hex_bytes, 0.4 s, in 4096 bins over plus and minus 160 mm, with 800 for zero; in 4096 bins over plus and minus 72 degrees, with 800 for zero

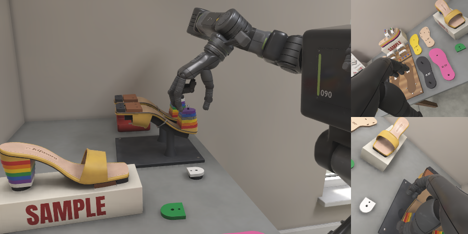R 47 174 743, -1 100 0, -98 -1 -22, 55, tips 15 12 125, 24 82 126, 7 82 125, -10 40 66, -21 39 60. L 272 29 381, 0 100 0, 94 0 33, 96, tips 15 12 123, 21 -106 124, 4 -106 125, -13 -107 122, -28 -104 102. Base. Camera 343, 0 27 96, 100 -1 0

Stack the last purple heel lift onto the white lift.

5237BB7E38008008006DF8008008008008008008008008008008008008008008008098097FB800800800000800800800800800800800800800800800800800800800800800800
